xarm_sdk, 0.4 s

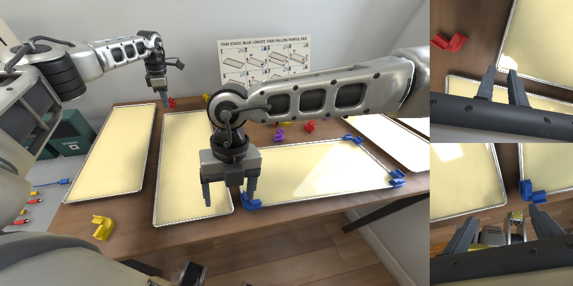R 273 38 952, -23 -12 -97, 44 -90 0, 86. L 584 378 956, 0 0 -100, -86 -51 0, 21. Base. Camera 117 24 1281, 67 21 -71, 29 -96 0
right.set_servo_cartesian([272.9, 38.0, 951.8, 179.9, 15.1, 26.2])
right.set_gripper_position(667)
left.set_servo_cartesian([583.9, 378.1, 955.7, -179.9, 0.0, -59.4])
left.set_gripper_position(162)
base.move(0.0, 0.0, 0.0)

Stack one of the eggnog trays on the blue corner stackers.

right.set_servo_cartesian([216.0, 93.0, 952.1, 180.0, 1.5, 27.4])
left.set_servo_cartesian([583.8, 378.2, 955.7, -179.9, -0.1, -59.4])
base.move(-0.1, 0.0, 0.0)
